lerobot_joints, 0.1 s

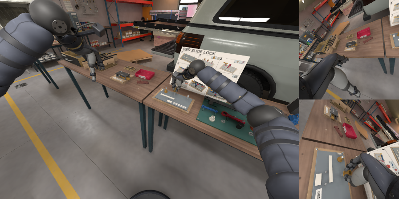R joints 75 40 -62 82 61 -70 20, 679 -213 65, 3 -2 -100, 95 31 3, 8, tips 14 33 124, 23 53 125, 6 58 126, -11 43 56, -22 42 51. L joints 99 43 -64 98 71 -98 49, 574 203 248, 0 0 -100, -100 0 0, 96, tips 15 12 123, 21 -106 124, 4 -106 125, -13 -107 122, -28 -104 102. Torso joints 622. Base. Camera 135 -5 453, 75 -5 -66, -6 -100 0
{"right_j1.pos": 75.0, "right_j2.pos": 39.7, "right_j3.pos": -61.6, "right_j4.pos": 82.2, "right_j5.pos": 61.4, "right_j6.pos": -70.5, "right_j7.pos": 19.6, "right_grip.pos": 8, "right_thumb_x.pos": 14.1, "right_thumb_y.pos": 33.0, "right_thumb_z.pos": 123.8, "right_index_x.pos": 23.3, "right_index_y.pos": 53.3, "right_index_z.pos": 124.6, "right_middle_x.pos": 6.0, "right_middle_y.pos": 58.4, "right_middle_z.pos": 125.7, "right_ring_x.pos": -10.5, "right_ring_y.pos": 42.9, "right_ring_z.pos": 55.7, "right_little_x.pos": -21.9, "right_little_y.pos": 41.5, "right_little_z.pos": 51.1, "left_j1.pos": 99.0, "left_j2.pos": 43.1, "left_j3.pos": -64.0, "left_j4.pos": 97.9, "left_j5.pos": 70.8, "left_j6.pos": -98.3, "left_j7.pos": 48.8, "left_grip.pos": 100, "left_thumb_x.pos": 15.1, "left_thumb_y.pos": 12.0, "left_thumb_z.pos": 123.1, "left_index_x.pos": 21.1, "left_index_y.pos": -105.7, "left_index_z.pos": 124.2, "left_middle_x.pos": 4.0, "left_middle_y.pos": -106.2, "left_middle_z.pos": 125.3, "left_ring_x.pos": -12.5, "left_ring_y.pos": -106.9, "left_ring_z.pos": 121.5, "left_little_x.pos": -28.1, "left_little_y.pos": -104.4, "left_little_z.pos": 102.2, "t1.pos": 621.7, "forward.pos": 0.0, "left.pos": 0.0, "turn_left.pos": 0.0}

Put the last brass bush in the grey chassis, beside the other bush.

{"right_j1.pos": 75.1, "right_j2.pos": 39.7, "right_j3.pos": -61.6, "right_j4.pos": 82.2, "right_j5.pos": 61.4, "right_j6.pos": -70.5, "right_j7.pos": 19.6, "right_grip.pos": 0, "right_thumb_x.pos": 13.4, "right_thumb_y.pos": 43.5, "right_thumb_z.pos": 120.7, "right_index_x.pos": 23.3, "right_index_y.pos": 52.3, "right_index_z.pos": 124.1, "right_middle_x.pos": 5.5, "right_middle_y.pos": 49.2, "right_middle_z.pos": 121.5, "right_ring_x.pos": -10.7, "right_ring_y.pos": 43.2, "right_ring_z.pos": 55.2, "right_little_x.pos": -21.5, "right_little_y.pos": 41.5, "right_little_z.pos": 51.2, "left_j1.pos": 99.0, "left_j2.pos": 43.1, "left_j3.pos": -64.0, "left_j4.pos": 97.9, "left_j5.pos": 70.8, "left_j6.pos": -98.4, "left_j7.pos": 48.8, "left_grip.pos": 100, "left_thumb_x.pos": 15.1, "left_thumb_y.pos": 12.0, "left_thumb_z.pos": 123.1, "left_index_x.pos": 21.1, "left_index_y.pos": -105.7, "left_index_z.pos": 124.2, "left_middle_x.pos": 4.0, "left_middle_y.pos": -106.2, "left_middle_z.pos": 125.3, "left_ring_x.pos": -12.5, "left_ring_y.pos": -106.9, "left_ring_z.pos": 121.5, "left_little_x.pos": -28.1, "left_little_y.pos": -104.4, "left_little_z.pos": 102.2, "t1.pos": 621.7, "forward.pos": -0.3, "left.pos": 0.0, "turn_left.pos": 0.0}
